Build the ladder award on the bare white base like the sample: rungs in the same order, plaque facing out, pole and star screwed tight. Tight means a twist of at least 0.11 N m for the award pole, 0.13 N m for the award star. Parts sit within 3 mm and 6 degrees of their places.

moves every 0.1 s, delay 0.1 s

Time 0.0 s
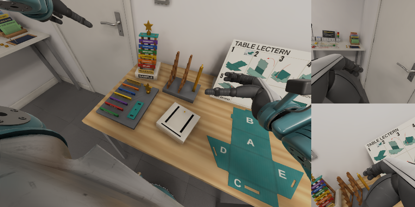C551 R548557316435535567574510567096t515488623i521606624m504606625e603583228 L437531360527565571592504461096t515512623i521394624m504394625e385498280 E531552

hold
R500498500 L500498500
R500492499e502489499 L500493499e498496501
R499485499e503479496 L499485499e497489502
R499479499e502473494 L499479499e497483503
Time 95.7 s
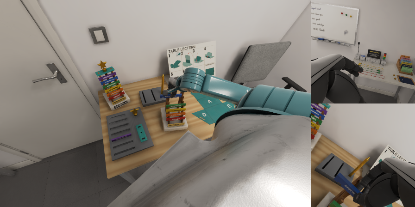C550 R526611355497600504489495599003t515538624i521556625m504556625e601575306 L352532218440564547564504576096t515512623i521394624m504394625e409501144 E458551

R509515507
R502509506
R501505503
hold
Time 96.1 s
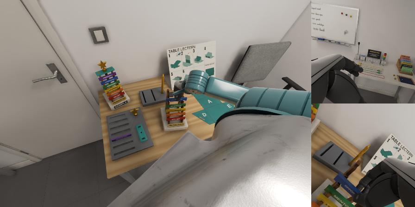C550 R530617357500600500490500599003t515538624i521556625m504556625e601575305 L352532218440565547564504577096t515512623i521394624m504394625e409501144 E458551

hold
hold
R500502502502498500500
R500504503504496500500
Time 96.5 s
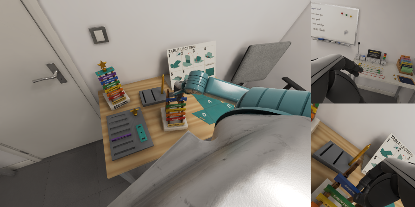C550 R530617357500600501489499599003t515538624i521556625m504556625e602575305 L352532218440565547564504577096t515512623i521394624m504394625e409501144 E458551

R500504503
R500504503
R499505502
R499505501
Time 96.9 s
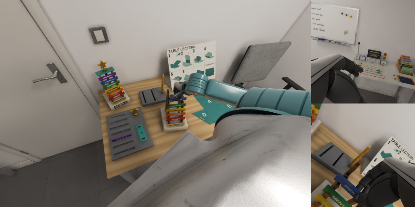C550 R530619359500600504486496599003t515538624i521556625m504556625e602576304 L352532218440565547564504577096t515512623i521394624m504394625e409501144 E458551

R500505500
R501505500
R501505500
R500504500
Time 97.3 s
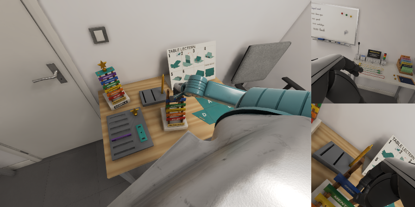C550 R530621359500600504486496599003t515538624i521556625m504556625e602576303 L352532218440565547564504577096t515512623i521394624m504394625e409501144 E458551

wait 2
Rt500510497m501496498
hold
Rt500508498i500495499m500497499
Rt500503499i500498499m500499499
Rt500499500i500501500m499500500
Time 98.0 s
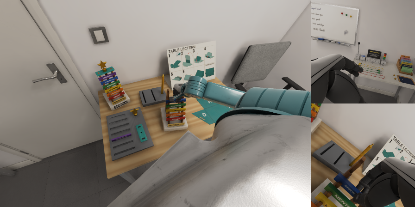C550 R530622359500600504486496599004t515537624i521556625m504556625e602577303 L352532218440565547564504577096t515512623i521394624m504394625e409501144 E458551

Rt500499500m500501500
Rt500498500i500502500m500502500
Rt500498500i500503500m500503500
Rt500494500i500506500m500507500
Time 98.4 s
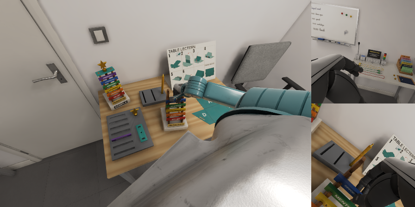C550 R530622359500600504486496599008t515535624i521558625m504558625e602577303 L352532218440565547564504577096t515512623i521394624m504394625e409501144 E458551

hold
hold
hold
Ri500501500
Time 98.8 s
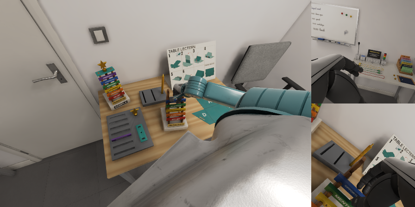C550 R530622359500600504486496599019t515530624i521564625m504564625e602577303 L352532218440565547564504577096t515512623i521394624m504394625e409501144 E458551

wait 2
R500493500e502494504
R499485499
R497479491498501500500
R492479483498503501500
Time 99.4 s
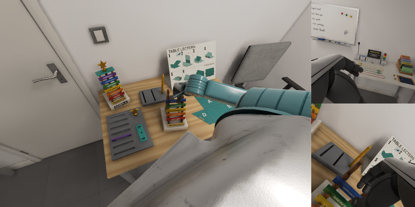C550 R530618358500600504487496599020t515530624i521564625m504564625e602574305 L352532218440564547564504577096t515512623i521394624m504394625e409501144 E458551

R475486484504501504500
R456495489510499506500
R446500493513498508500
R444504494513497509500
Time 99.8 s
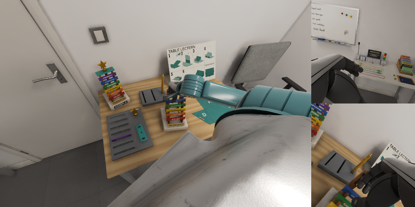C550 R517613353493599512488487598020t515530624i521564625m504564625e592583309 L352532218440565547564504577096t515512623i521394624m504394625e409501144 E458551

R446509492511496508500
R447514489510496508500
R449521486508496507500e465528486
R453527483505495505500e469523486
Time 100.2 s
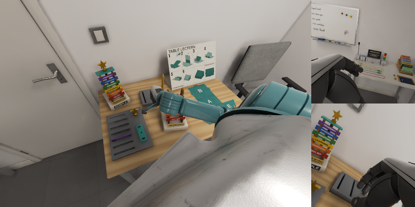C550 R493617350481594527486470594020t515530624i521564625m504564625e575598305 L352532218440565547564504577096t515512623i521394624m504394625e409501144 E458551

R458532482503495504500e472519485
R461536480500495503500e474516484
R463537478498495500500e472514485
R465537476497496497500e469512486
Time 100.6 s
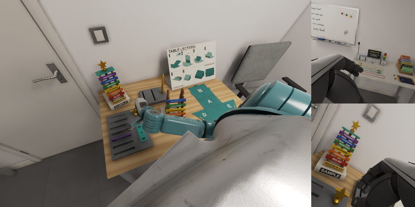C550 R474631342475593528480467592020t515530624i521564625m504564625e563605298 L352532218440565547564504577096t515512623i521394624m504394625e409501144 E458551

R466536475495496494500e465511488
R467534474493496491500e463508490
R470531474492496489500
R474527475492496489500
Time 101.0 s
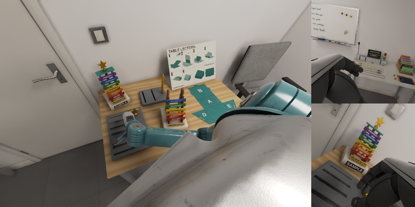C550 R460647331484597520472476593020t515530624i521564625m504564625e547609294 L352532218440565547564504577096t515512623i521394624m504394625e409501144 E458551

R481521480493497491500
R487514486495498493500
R494507493497499496500
hold
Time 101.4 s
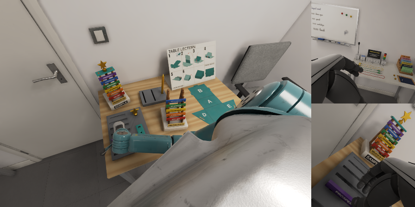C550 R453655323496599511466488593020t515530624i521564625m504564625e537609291 L352532218440565547564504577096t515512623i521394624m504394625e409501144 E458551

R500500500500500500500
hold
R500501501t500502500i500498500m500498500
R500506502496500499500t500504499m500498499
R499511503493500497500t500501500m500498500
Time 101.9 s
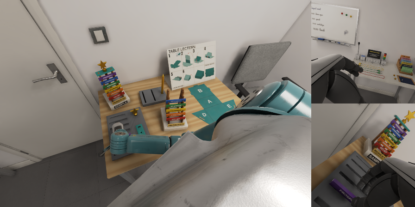C550 R453656323496599510466490594018t515530624i521563625m504563625e537609291 L352532218440565547564504577096t515512623i521394624m504394625e409501144 E458551

R499512503492500497500
R500511502493500497500
R500507501
hold
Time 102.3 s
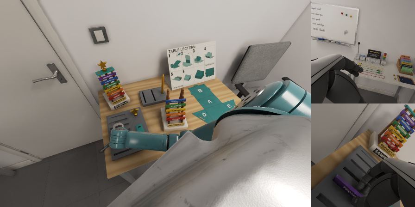C550 R453660324501600499466501594016t515531624i521562625m504562625e534609292 L352532218440565547564504577096t515512623i521394624m504394625e409501144 E458551

hold
Rt500503500i500498500m500497500
Rt500505500i500495500m500495500
Rt500505500m500494500
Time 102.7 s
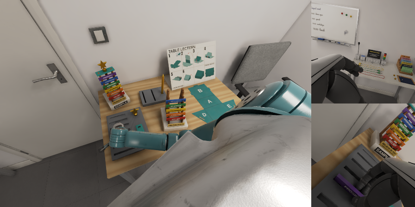C550 R453661324501600499466501594012t515533624i521560625m504560626e534609292 L352532218440565547564504577096t515512623i521394624m504394625e409501144 E458551

Rt500505500i500495500m500494500
Rt500505500i500495500m500494500
R500500501499500500500t500500499i500495500m500499500
Rt500503499i500499500m501498499
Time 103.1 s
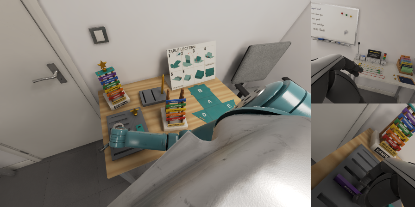C550 R453660324501600499466501594005t515535625i521555626m503555626e534609293 L352532218440565547564504577096t515512623i521394624m504394625e409501144 E458551

Rt501508498i500498499m501497498
Rt501512497i500496498m500496498
Rt501513496i500494497m500495498
hold
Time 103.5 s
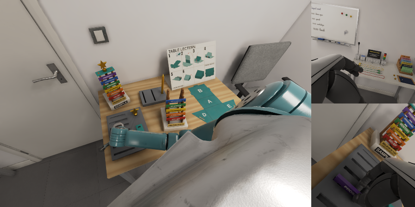C550 R453660324501600498466502594003t515537625i521555625m504555626e534609293 L352532218440565547564504577096t515512623i521394624m504394625e409501144 E458551

hold
R500491500
R501482500501501501500
R504478503502501503500
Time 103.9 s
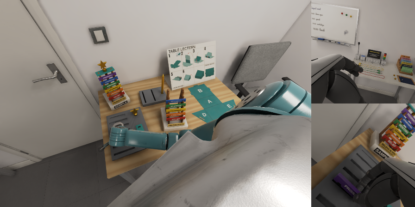C550 R453657324500600499466501594003t515537624i522556625m504555626e535609293 L352532218440565547564504577096t515512623i521394624m504394625e409501144 E458551

R508478506504502505500e513500506
R513479511506503508500
R518480515509504512500
R522480518510505514500
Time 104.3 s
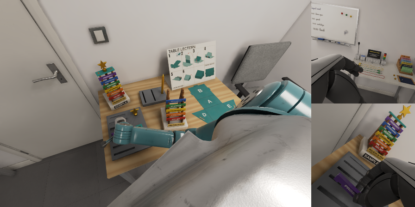C550 R458648329488599508471489595003t515537624i522556625m504555626e544609294 L352532218440565547564504577096t515512623i521394624m504394625e410501144 E458551

R526478519510505514500
R532474518509505512500
R538471516508505509500
R542470513504503503500e540488508
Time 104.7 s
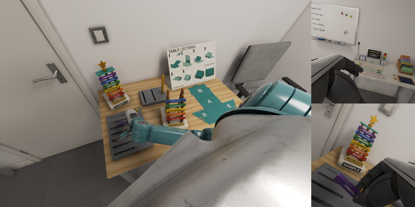C550 R471636337472593523481472594003t515537624i522556625m504555626e562607294 L352532218440565547564504577096t515512623i521394624m504394625e409501144 E458551

R543471510500502498500e537484513
R544473511498502496500e534481515
R545475513496503494500e533479516
R546477516494503493500e531476519
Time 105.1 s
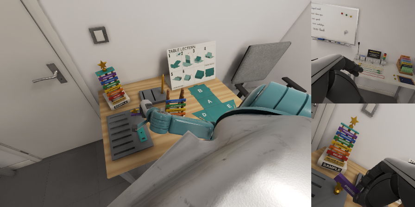C550 R490624341477595521483474595003t515537624i522556625m504555626e577599300 L352532218440564547564504577096t515512623i521394624m504394625e409501144 E458551

R546479518493503492500e531472520
R546480519492503492500e530467519
R546479520492504492500e530463517
R546479520493504492500
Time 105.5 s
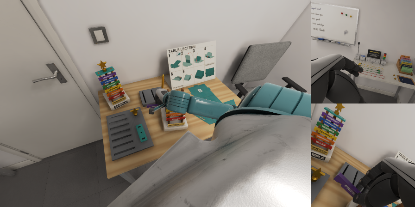C550 R510615349488599511486487598003t515537624i522556625m504555626e591585308 L352532218440564547564504577096t515512623i521394624m504394625e409501144 E458551

R545481520493504492500
R540484520493503493500
R534489520494502494500
R521498517497502496500
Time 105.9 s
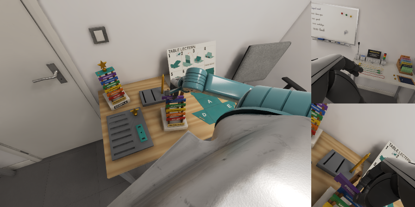C550 R528609357498600501489498599003t515537624i522556625m504555626e601572309 L352532218440564547564504577096t515512623i521394624m504394625e409501144 E458551

R509506513499501498500
R502506509i499493498m500494497
R500504505
hold
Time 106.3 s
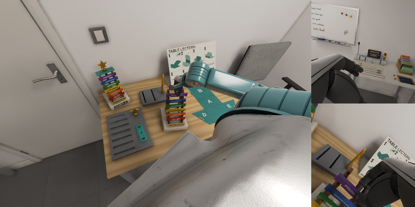C550 R530611361500600500489500599003t515537624i521556625m503555626e601572309 L352532218440565547564504577096t515512623i521394624m504394625e409501144 E458551

hold
hold
R500502502503497500500
R500504504505494501500
R500505504
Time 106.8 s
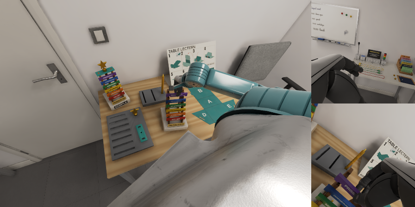C550 R530612361500600503487497599003t515537625i521556626m503555626e602572307 L352532218440565547564504577096t515512623i521394624m504394625e409501144 E458551

R500504503
R499505502
R499505501
R500505500
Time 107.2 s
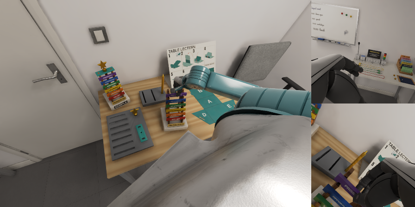C550 R530614363499600505484495599003t515537625i521555626m503555626e602573307 L352532218440565547564504577096t515512623i521394624m504394625e409501144 E458551

R500505500
R500505500
R500504500
hold
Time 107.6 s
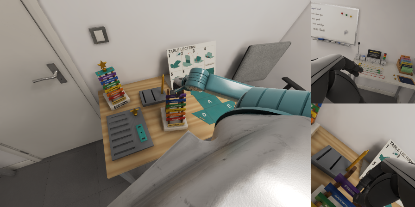C550 R530616363499600505484495599003t515537625i521555625m503555626e602573306 L352532218440565547564504577096t515512623i521394624m504394625e409501144 E458551

hold
Rt501508497i500495498m501496498
Rt500503499i500498499m500499499
Rt500499500i500501500m500501500
Rt500499500i500501500m500501500
Rt500498500i500502500m500502500
Rt500498500i500502500m500503500
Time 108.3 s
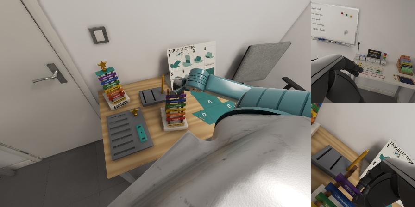C550 R530616363499600505484495599007t515535625i521557625m504556626e602573306 L352532218440565547564504577096t515512623i521394624m504394625e409501144 E458551

Rt500495500i500506500m500507500
Rt500495500i500507500m500507500
Ri500505500
hold
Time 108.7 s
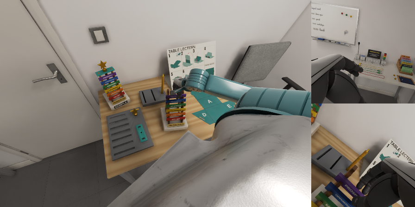C550 R530616363499600505484495599019t515530625i521564625m504564626e602573306 L352532218440565547564504577096t515512623i521394624m504394625e409501144 E458551

hold
hold
Rm501500500
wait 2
R500493500
R500485500e502492505
R500476500e502490507
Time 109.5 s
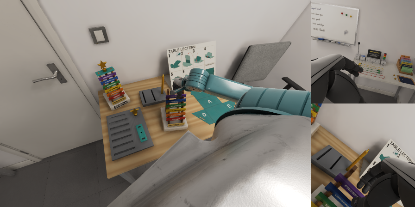C550 R530614363499600505484495599020t515529625i521564625m504564626e602572307 L352532218440565547564504577096t515512623i521394624m504394625e409501144 E458551

R500472503502500500500t500498500i500502500m500502500e501492507
R497480509508498501500t500495500i500505500m500505500e501497502
R494490516514495502500e502502496
R492498519517494502500e501507492
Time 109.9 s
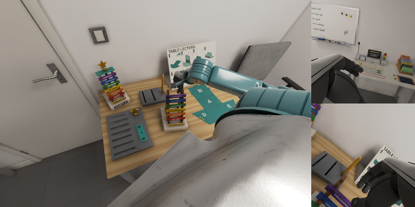C550 R529605366498599513482487598026t515526625i521567625m504567626e603570308 L352532218440565547564504577096t515512623i521394624m504394625e410501144 E458551

R492501521518494501500e500508493
R490503527517491500500
R488505533514488499500
R485508541508486497500
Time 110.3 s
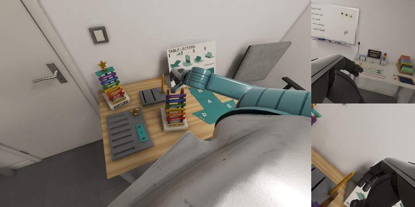C550 R525605377494593536471464589029t515525624i521569625m504569626e602572308 L352532218440565547564504577096t515512623i521394624m504394625e410501144 E458551

R482510547502485495500
R483510547495486494500
R487510544490489494500e476483536
R490509539486492495500e471496529
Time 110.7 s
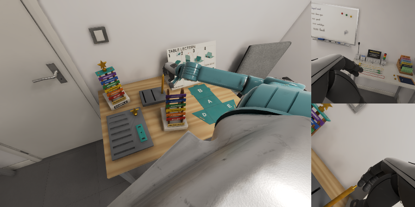C550 R518609396494594534451467581029t515525624i521569625m504569626e594565323 L352532218440565547564504577096t515512623i521394624m504394625e410501144 E458551

R490508532485494495500e467504525
R492506524487495496500
R494505517491496498500
R496503508495498499500
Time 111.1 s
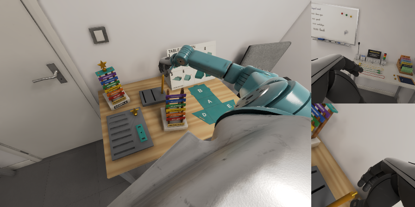C550 R515613408498599515443487581029t515525624i521569625m504569626e582567332 L352532218440565547564504577096t515512623i521394624m504394625e410501144 E458551

R499500502
hold
hold
R499509501497500500500t500503500i500497500m500497500
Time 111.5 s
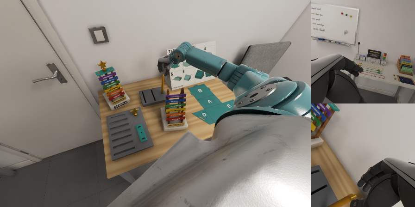C550 R514613409499599512442489581029t515525624i521569625m504569626e580567332 L352532218440565547564504577096t515512623i521394624m504394625e409501144 E458551

R499517503493500499500t500506499i500497499m500498499
R498519502492499499500t500502500i500498500m500498500
R499516502493499499500
R499509501496500500500
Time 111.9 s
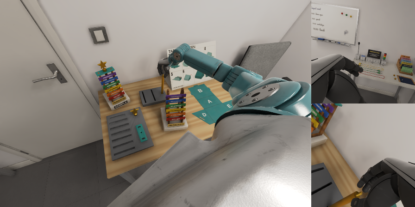C550 R514620409500600503441497581024t515528624i521567625m504567625e575570334 L352532218440565547564504577096t515512623i521394624m504394625e409501144 E458551

R500503500
hold
Rt500503500i500497500m500497500
Rt500505500i500495500m500494500
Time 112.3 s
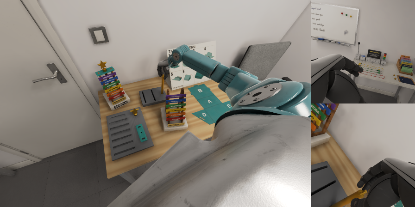C550 R514621409499600501441499581024t515527624i521567625m504567626e574570334 L352532218440565547564504577096t515512623i521394624m504394625e409501144 E458551

Ri500494500
Rt500505500i500494500m500494500
Rt500504500i500494500m500494500
Rt500505500i500494500m500494500
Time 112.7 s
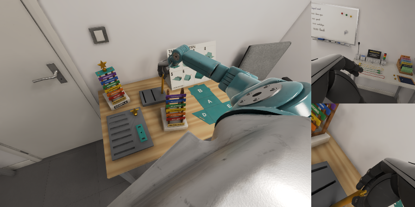C550 R514621409499600501441499581012t515533625i521560626m504560626e574570334 L352532218440565547564504577096t515512623i521394624m504394625e409501144 E458551

Rt500501499i500498499m500499499
Rt501508497i499496498m500498498
Rt501516494i499492496m500496497
Rt502519493i499489496m500494497
